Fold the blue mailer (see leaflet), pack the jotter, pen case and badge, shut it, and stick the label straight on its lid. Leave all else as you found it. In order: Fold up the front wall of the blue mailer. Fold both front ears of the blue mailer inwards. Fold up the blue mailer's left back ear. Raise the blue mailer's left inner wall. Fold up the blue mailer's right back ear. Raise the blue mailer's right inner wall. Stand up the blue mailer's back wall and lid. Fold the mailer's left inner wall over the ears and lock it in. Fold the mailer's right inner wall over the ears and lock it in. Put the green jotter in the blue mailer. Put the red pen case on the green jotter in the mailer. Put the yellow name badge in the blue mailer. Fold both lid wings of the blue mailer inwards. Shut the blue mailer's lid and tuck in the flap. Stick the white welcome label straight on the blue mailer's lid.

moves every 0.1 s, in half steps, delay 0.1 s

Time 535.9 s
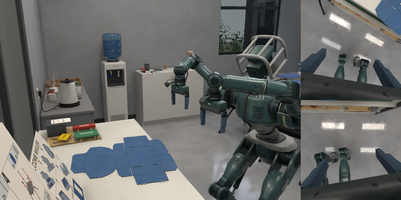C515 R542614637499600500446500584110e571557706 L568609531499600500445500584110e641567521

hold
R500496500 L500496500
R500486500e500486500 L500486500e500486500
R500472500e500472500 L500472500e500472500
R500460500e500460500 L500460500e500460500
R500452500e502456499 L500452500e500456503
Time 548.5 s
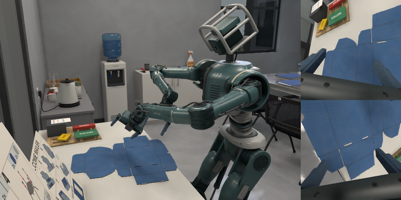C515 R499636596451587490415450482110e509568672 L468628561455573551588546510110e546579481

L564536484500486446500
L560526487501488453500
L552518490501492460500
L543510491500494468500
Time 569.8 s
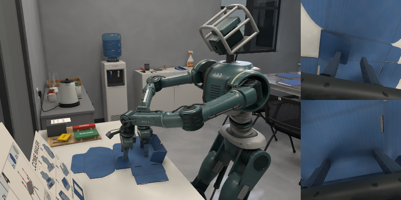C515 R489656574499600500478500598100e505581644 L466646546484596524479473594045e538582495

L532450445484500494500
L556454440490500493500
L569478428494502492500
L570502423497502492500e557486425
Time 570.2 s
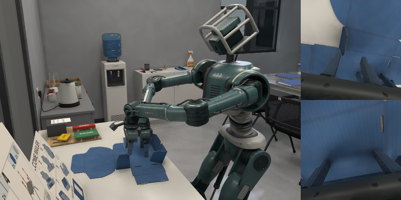C515 R489656574499600500478500598100e505581644 L476637534487598515479482596045e544576483

L570524418497500492500
L570530418494500492500
L566536416494502492500
L560540418496502491500
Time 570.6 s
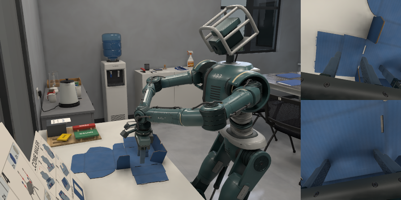C515 R489656574499600500478500598100e504582644 L491642517492599512479487597045e557576470

L547556425496500491500
L535570438495500493500
L517570461497500495500e512520496
L499556488497500495500e493516510
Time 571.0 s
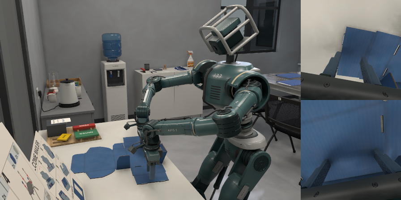C515 R489656574499600500478500598100e504582644 L499655505497600509478490597045e564580466

R502532496 L489532515e480508517
R503538490 L489516530
R503540490 L491516529
R504540492 L492514523506502501500
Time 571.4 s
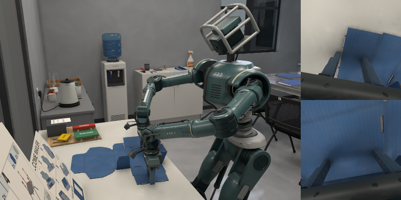C515 R488656573499600500478500598100e505581643 L498657507498600505478494597049e560581468

hold
L494514516508502501507
hold
L494512516
L494508516
L493500517
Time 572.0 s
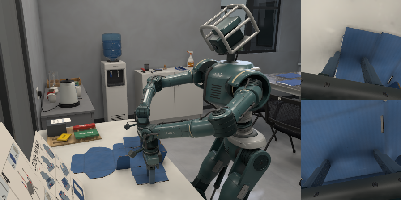C515 R488656573499600500478499598100e505581643 L498657507498600505478495597049e560581468

L493490517
L494480519503502500500
L493472522497502500500
L491474526493500497500
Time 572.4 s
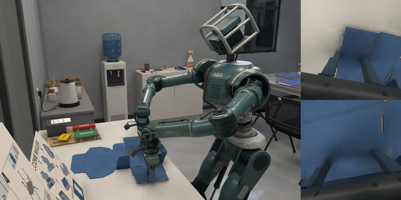C515 R488656573499600500478499598100e505581643 L498654507498600504478496598049e560579468

L491476529492500496500
L490478531487500495500
L490480534482502496500
L491484539477502495500
